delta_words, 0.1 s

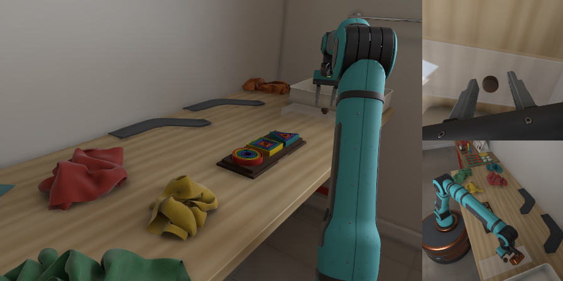R 458 375 1295, -1 100 -1, -96 0 28, 46. Camera 462, 1 39 92, 100 -3 0

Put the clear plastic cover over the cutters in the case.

R right 14 down 5 away 17 cw 2
